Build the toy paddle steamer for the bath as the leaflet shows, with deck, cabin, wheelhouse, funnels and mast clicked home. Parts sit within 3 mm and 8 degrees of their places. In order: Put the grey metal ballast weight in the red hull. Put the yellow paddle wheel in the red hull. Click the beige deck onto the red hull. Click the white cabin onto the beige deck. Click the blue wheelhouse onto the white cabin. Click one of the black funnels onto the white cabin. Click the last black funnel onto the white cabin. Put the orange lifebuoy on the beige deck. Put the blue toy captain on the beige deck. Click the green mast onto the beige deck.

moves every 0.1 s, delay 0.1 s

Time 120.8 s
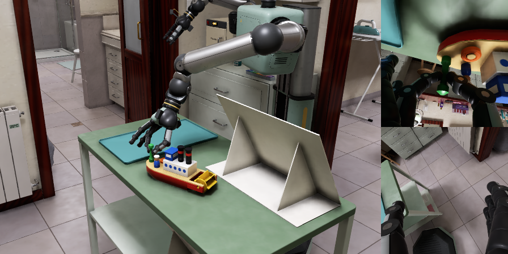C522 R475587777437574476486519597126t500425645i523574647m500574647r477574647e585551829 L470641551460583460577506436003t500511644i523422645m500490646r477422645e561549554

L501501500t500477487m500537474
L501500500501500499500t500488495m500520490
Lt500501500m500501500
Lm500499500
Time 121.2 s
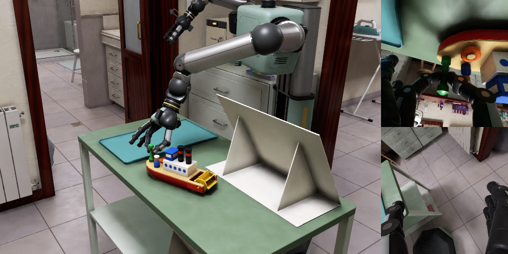C522 R475587777437574476486519597126t500425645i523574647m500574647r477574647e585551829 L470641551461583460577506436005t500512644i523422645m500489646r477422645e561549554

hold
Lt500500499
L501500500t500501500i500498499m500499500r500498499
Lt500506500i500495498m500495500r500495498
L501498500t500511500i500488494m500490499r500486492
L501490500t500515501i500486492m500487500r500482489
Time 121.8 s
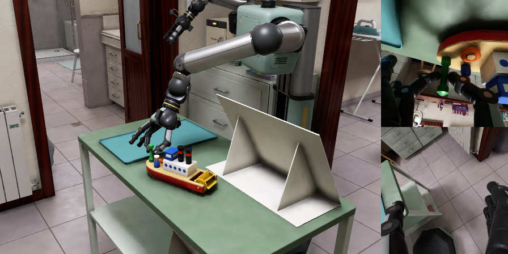C522 R475587777437574476486519597126t500425645i523574647m500574647r477574647e585551829 L470641551461583461577506436016t500517644i523417643m500484646r477417643e561549554

L501481500t500514501i500487492m500487500r500484489
L502473501t500513500i500488492m500488500r500488491
L504469501t500512500i500491493m500489500r500492494
L509465505501499501500t500511500i500493494m500489500
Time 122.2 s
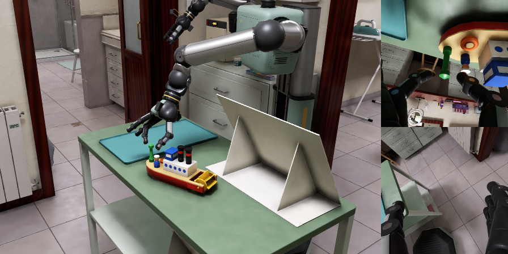C522 R475587777437574476486519597126t500425645i523574647m500574647r477574647e585551829 L471631551461583461577506436045t500532645i523401632m500469646r477400631e564545554

L516464510501497501500e512484498
L523465514e514483498
L527468517t500502500e516486497
L528473517500501499500e516486498
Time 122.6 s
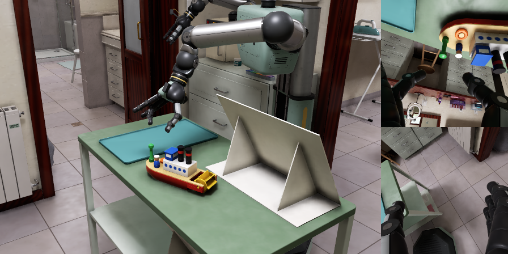C522 R475587777437574476486519597126t500425645i523574647m500574647r477574647e585550828 L480616557461583460578507438059t500539645i523402633m500462646r477398630e571539552

L526479515499503498500r500500499e513482501
L521485513e509484502
L516490510r500499499e507487502
L509495505r500496496e504492501
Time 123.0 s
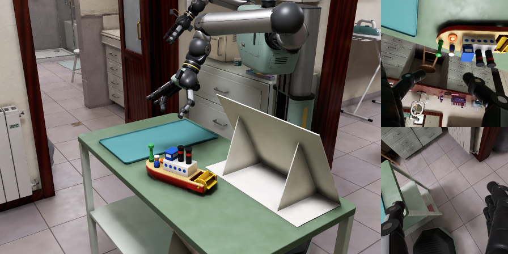C522 R475587777437574476486519597126t500425645i523574647m500574647r477574647e585551829 L489609563461583460577506436060t500539645i523402633m500462646r477401632e576532552

L504498501500500500500r500496496
hold
L501500500r500496497
hold
